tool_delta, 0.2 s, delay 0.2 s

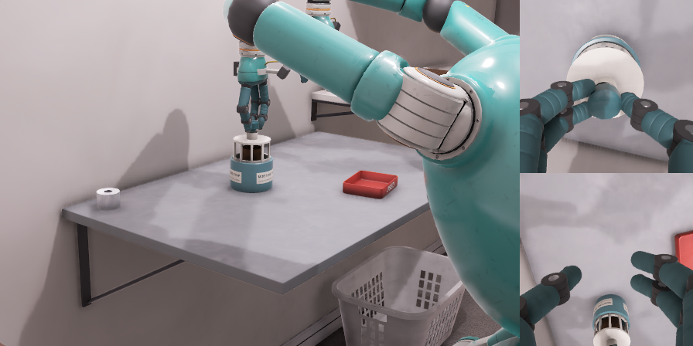R 137 253 1697, 0 100 0, 77 0 -63, 43, tips 0 -31 145, 12 29 146, -12 29 146. L -12 327 1515, 0 100 1, -40 1 -92, 20, tips 0 19 145, 12 -17 146, -12 -18 146. Base. Camera 1206, 0 28 96, 100 -2 0

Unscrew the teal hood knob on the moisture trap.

R500500500500500500501t500500499i500500500m500500500 L501500500500500511509t500505500i500495500m500495500 B500500500
